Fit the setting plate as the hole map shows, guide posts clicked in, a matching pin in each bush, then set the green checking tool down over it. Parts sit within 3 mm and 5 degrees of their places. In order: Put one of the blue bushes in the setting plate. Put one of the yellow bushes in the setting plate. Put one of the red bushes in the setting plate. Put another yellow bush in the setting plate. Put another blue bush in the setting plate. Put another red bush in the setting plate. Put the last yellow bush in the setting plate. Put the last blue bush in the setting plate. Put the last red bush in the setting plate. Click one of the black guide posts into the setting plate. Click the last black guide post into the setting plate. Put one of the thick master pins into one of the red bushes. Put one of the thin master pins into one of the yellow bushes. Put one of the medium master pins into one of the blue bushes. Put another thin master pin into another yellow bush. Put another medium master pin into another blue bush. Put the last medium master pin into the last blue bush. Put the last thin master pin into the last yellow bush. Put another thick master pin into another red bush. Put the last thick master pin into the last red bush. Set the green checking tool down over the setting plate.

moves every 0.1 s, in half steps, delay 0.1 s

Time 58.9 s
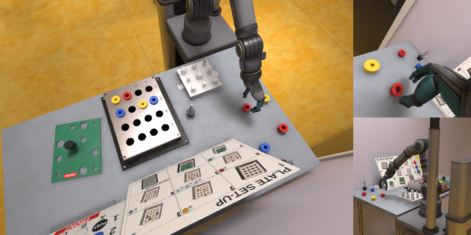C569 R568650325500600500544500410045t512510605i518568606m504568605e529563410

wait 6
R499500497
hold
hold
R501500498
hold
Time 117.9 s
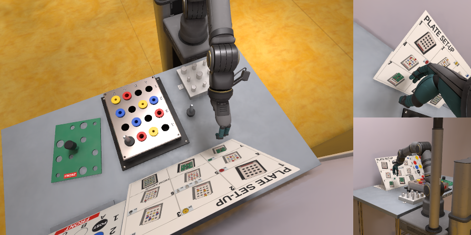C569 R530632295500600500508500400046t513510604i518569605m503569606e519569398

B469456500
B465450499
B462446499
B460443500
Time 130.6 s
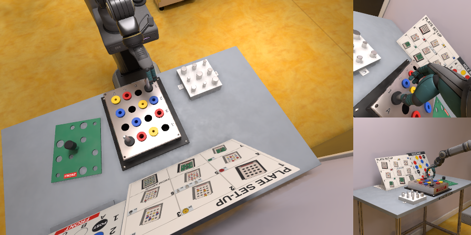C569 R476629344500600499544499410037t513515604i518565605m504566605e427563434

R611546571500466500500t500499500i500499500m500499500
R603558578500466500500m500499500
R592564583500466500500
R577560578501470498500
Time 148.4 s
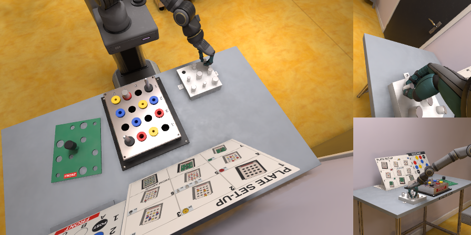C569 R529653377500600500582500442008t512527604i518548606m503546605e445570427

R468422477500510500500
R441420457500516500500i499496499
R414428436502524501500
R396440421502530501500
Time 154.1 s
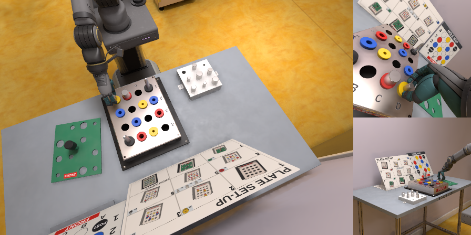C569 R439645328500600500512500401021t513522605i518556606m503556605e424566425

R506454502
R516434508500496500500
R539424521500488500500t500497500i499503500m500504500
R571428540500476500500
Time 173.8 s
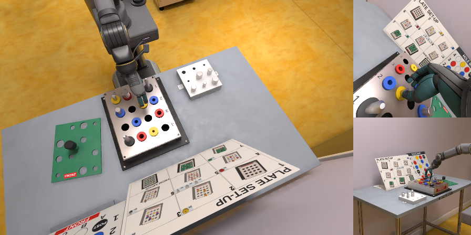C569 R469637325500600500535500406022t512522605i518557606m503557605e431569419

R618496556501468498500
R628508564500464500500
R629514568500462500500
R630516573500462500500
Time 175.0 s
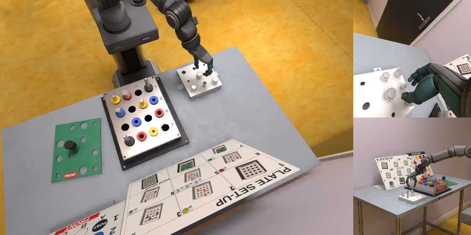C569 R525641358499600500580500440028t512519605i518560606m503559605e444573421

R551526544501484498500
R530526529501490498500
R513518513
R504510506
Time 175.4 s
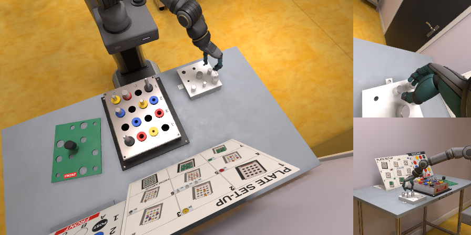C569 R533645366500600500585500448028t512519605i518560606m503559605e448575420

hold
hold
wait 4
R498514499
R498530499
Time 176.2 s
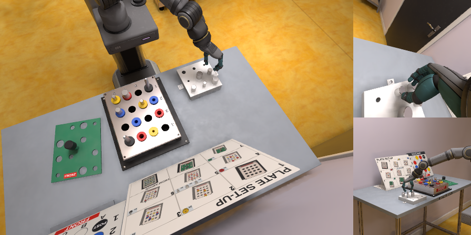C569 R534646366500600500586500448028t512519605i518560606m503559605e448575420

R498544499
R498548499t501505500i500495500m500497500
R498544499t501507500i500493500m500492500
R498534499t500507500i500493500m500490500
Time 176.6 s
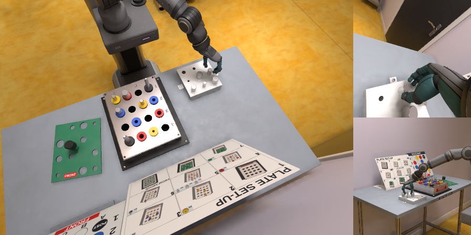C569 R534652366500600500586500448026t512520605i518559606m503559605e449577419

R498520499t500506500i500493500m500495500
R498510499t500503500
Rt500505498i500496498
Rt501509497i499494497m501498499
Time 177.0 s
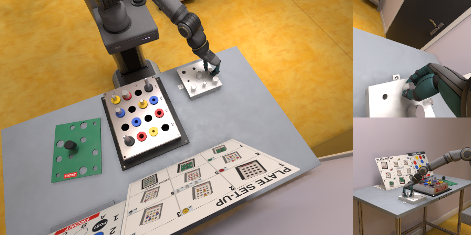C569 R534656366500600500586500448015t513525605i518553607m503552606e450578418

Rt501510497m501497499
Rt501506499i499495499m501498499
R499492497i500495499m500498499
R499476497
R499460497t501506498
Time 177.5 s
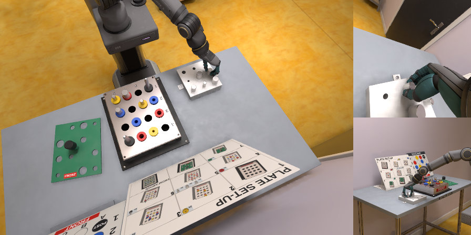C569 R534656366500600500586500448014t513526605i518553606m504552605e450578418

R498444499
R492434493500502500500
R479422480500506500500
R457426458500514500500t500507498
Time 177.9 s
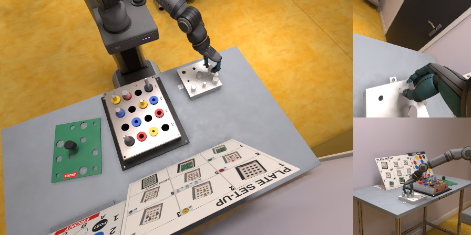C569 R533648366500600500585500448014t513525604i518552606m503552605e448575420

R429440434500524500500t500508498i499495498m500497499
R408458417500532500500t500509498i499495498
R394470408500536500500
R385474407500538500500
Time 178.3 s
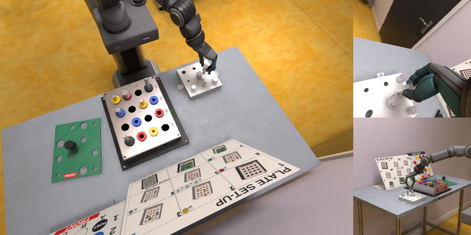C569 R525639358500600500580500440013t513526604i518551605m503552605e444573420

R380476410500538500500
R377474415500540500500
R375476420500538500500
R373476426500538500500
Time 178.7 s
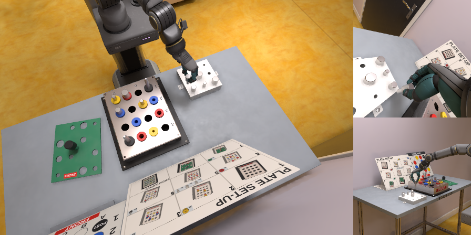C569 R507635344501600500566500425013t513526604i517551605m503552605e439571421

R373478431501538503500
R381480439499534502500
R397488449499530502500
R420498463500522500500
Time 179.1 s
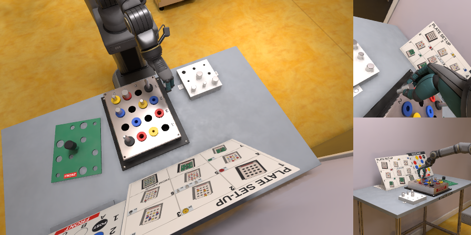C569 R487632333500600500549500413013t513526604i517551605m503552605e434569421

R445510475500516500500
R466514487
hold
hold
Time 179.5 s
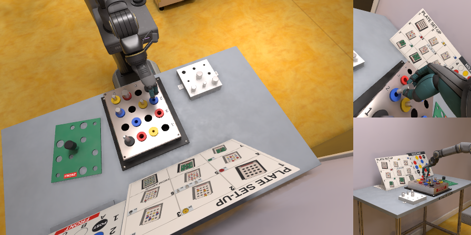C569 R477633328500600500539500408013t513526604i517551605m503552605e432569421

hold
hold
Rm501496498
hold
hold
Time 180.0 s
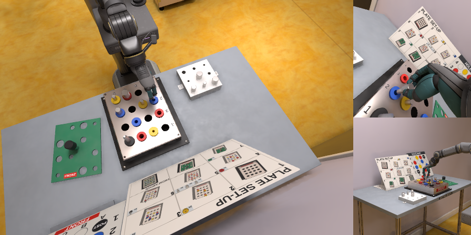C569 R476633328500600500539500408013t513526604i517551605m503552605e432569421

hold
hold
R503510499496500505500
R504520501493500508500
R504528501493500508500
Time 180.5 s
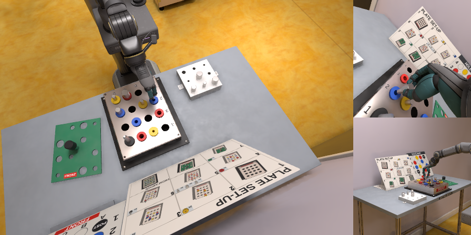C569 R476634328500600500539500408013t513526605i517551605m504552605e432569421

R502526501
hold
R498510499
hold
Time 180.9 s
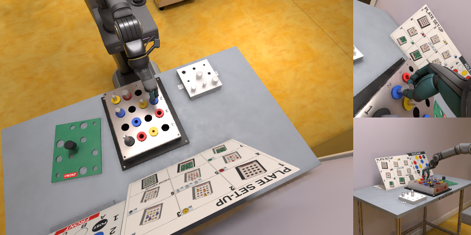C569 R476638328496600497539498408013t513526605i517551605m504552605e434569421

hold
hold
hold
R500508500
R500518500
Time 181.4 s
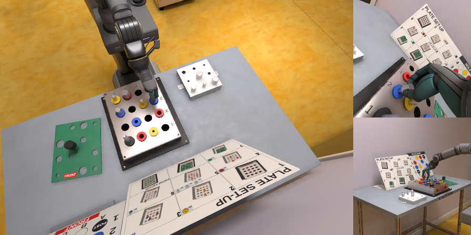C569 R476638328496600497539498408013t513526605i517551605m504552605e434569421

R500528500
R500528500t500506498i500497499m500497499
R500522500t500502500i500499500m500499500
Rt500499500i500501500m500501500
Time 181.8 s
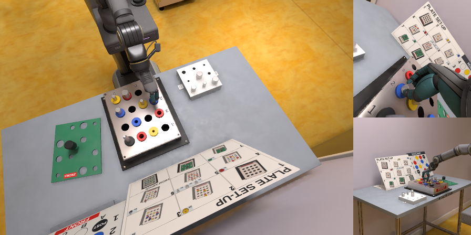C569 R476642328496600497539498408013t513526605i517551605m503552605e434570420

R498506499t500499500i500501500m500501500
Rt500498500i500502500m500502500
Rt500498500i500503500m500503500
Rt500496500i500505500m500505500
hold
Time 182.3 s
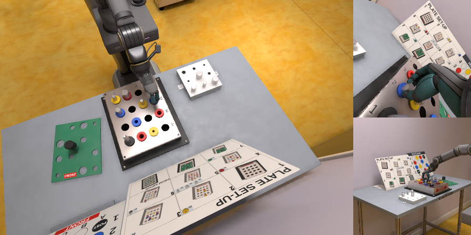C569 R476644328496600497539498408018t513523605i518554605m503555605e435570419

Ri500503500
R500498500
R500486500
R500470500
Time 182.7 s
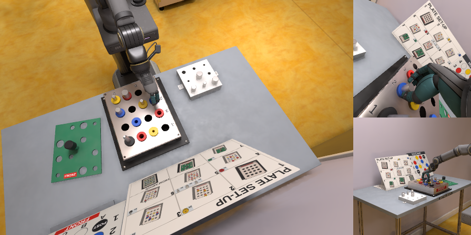C569 R476643328496600497539498408025t513520605i518558605m503559605e435570420

R498450499
R499432502i500501500
R516424516500496500500t500499500m500501500
R536426537501488498500i500501500
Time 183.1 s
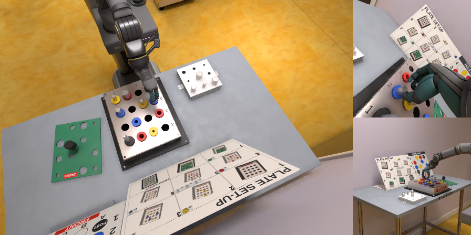C569 R476636328496600496539498408026t513520605i518559605m503559605e434569421

R561446563501482498500
R578474581503476499500
R592498592503472499500
R596512597503470499500
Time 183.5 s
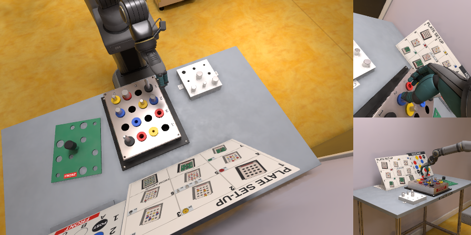C569 R486628337497600497548498412027t513519605i518559605m503560605e433566426

R596516597503470499500
R592518596503472499500
R582518584503474499500
R568518569503478499500
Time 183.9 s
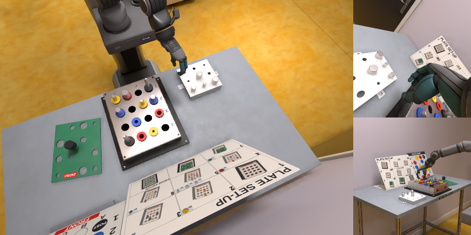C569 R501631352498600497561499421027t513519605i518559605m503560605e434565430

R549520550503484499500
R532520532
R517516518
R508510507500498500500
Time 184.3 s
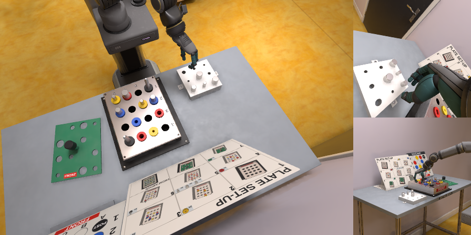C569 R509634361499600498567499426027t513519605i518559605m503560605e436565431

R501504503
hold
hold
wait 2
B503496500
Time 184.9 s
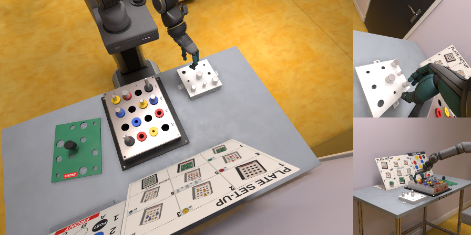C569 R510635361498600498568499427027t513519605i518559605m503560605e436565431

B510487500
B519476500
B527465500
B534457500
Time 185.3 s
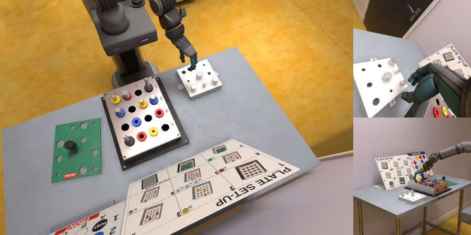C569 R507634356498600498568499427027t513519605i518559605m503560605e433565426

B538452500
B540450500
B540449500
B538452500
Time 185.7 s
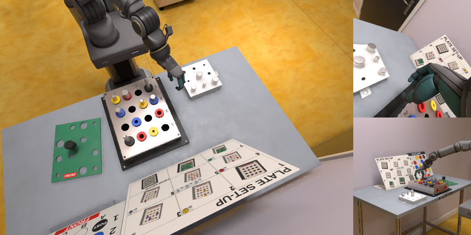C569 R494635332499600498568499427027t513519605i518559605m503560605e418565399

B533457500
B527466500
B519476500
B510487500
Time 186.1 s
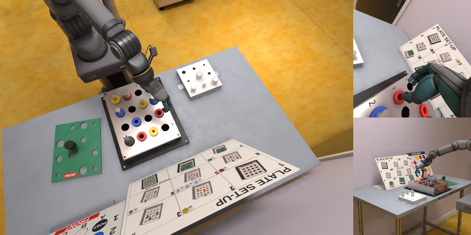C569 R483635314499600498568499427027t513519605i518559605m503560605e409565383

hold
hold
hold
hold
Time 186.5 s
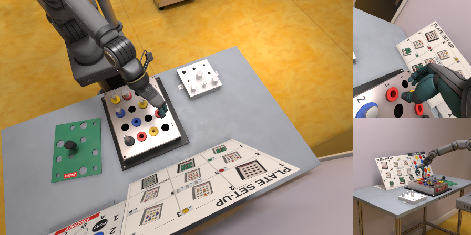C569 R482635312499600498568499427027t513519605i518559605m503560605e409565382

R502500501
R514502515500496500500
R533508534500490500500
R556514559503482499500
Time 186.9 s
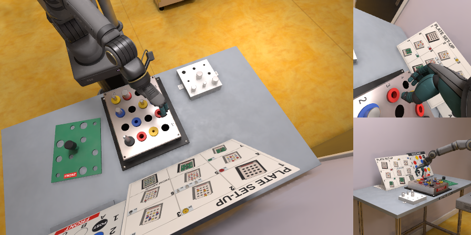C569 R484635313498600498569499427027t513519605i518559605m503560605e409565382

R579522579503476499500
R594526592503472499500
R600528599503470499500
R597528600503470499500
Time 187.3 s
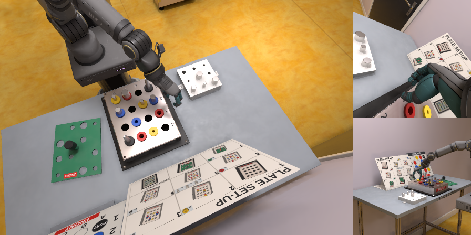C569 R498639327499600499578500438027t513519605i518559605m503560605e414567382

R596526599503470499500
R583526587503472499500
R569526571503478499500
R547526549501484498500
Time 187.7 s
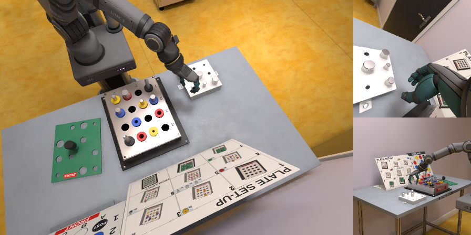C569 R511642340499600500586501449027t513519605i518559605m503560605e419569382

R530522531501490498500
R516516516
hold
hold
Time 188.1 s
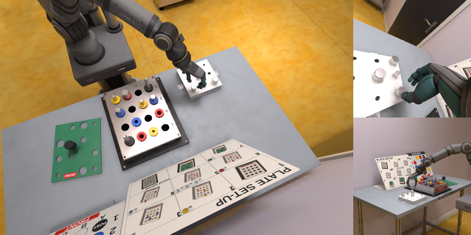C569 R516646345500600500589500454027t513519605i518559605m503560605e423571381

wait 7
R496498499
hold
hold
hold
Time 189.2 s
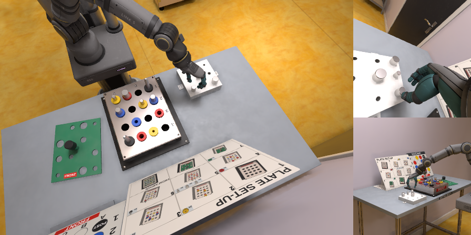C569 R516646345500600500589500454027t513519605i518559605m503560605e423571381

R497514497
R497530497
R495544496
R497548497t500504500i500497500m500497500
R496542499t500506500i500492500m500491500
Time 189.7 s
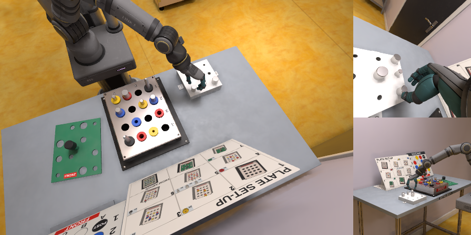C569 R516650345500600500589500454027t513519605i518559605m503560605e424572381

R498534499t500506500i500490500m500494500
R498520499t500505500i500495500m500494500
Rt500501500i500499500
Rt500505498i500497498m500498499
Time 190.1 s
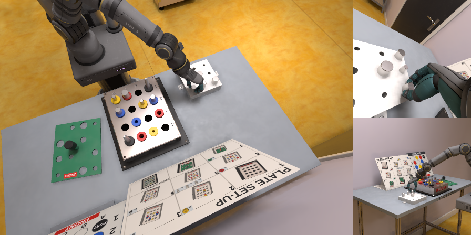C569 R516656345500600500589500455016t513524605i518552606m503553606e426573380

Rt501509497i500494498m500498498
Rt500507498i500495499m500499499
hold
R499492497t500505499
R499476497
